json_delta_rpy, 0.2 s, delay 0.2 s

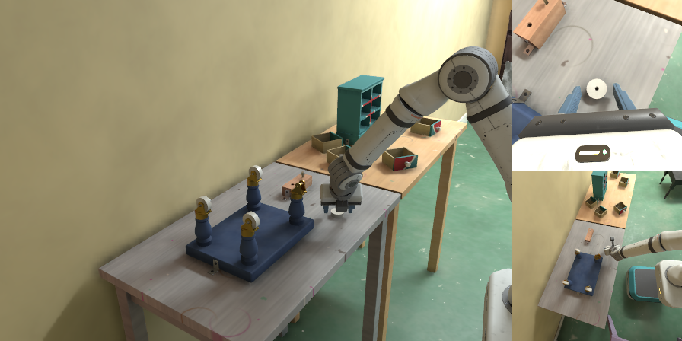R 583 -186 28, 22 -55 -81, -93 -38 1, 60. Camera 255 981 710, 41 -81 -42, -90 -44 -4

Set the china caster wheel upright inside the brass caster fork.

{"arm": {"position": {"x": -0.2, "y": 0.1, "z": -0.6}}}
